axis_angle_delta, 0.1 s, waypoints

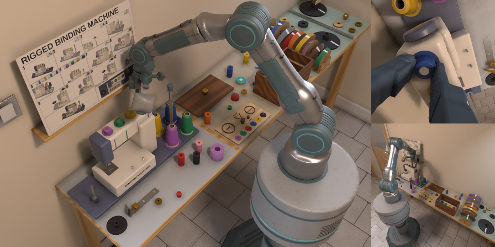R 509 385 265, 1 15 -99, -92 39 5, 25. Base. Camera -488 799 1341, 58 -35 -74, -52 -85 0

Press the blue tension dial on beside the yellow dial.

position: -0.1 0.0 0.0; rotation: -0.37 0.81 0.46 0.6; gripper: 3.6
base: 0.0 0.1 0.0
